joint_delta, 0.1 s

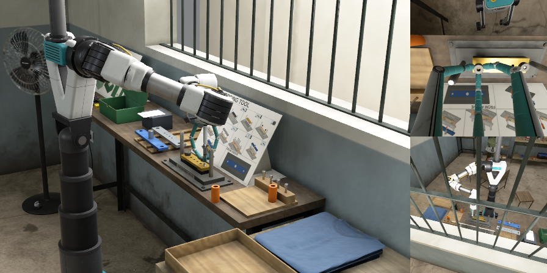R joints 60 58 -79 129 68 -88 17, 439 -220 89, 0 0 -100, 62 79 0, 20, tips 0 -18 198, 16 9 198, -12 6 198. Torso joints 476. Base. Camera -883 -1799 916, 60 72 -34, 77 -64 1

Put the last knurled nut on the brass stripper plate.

R496499498493496505495485t500509498i488489494m505497498
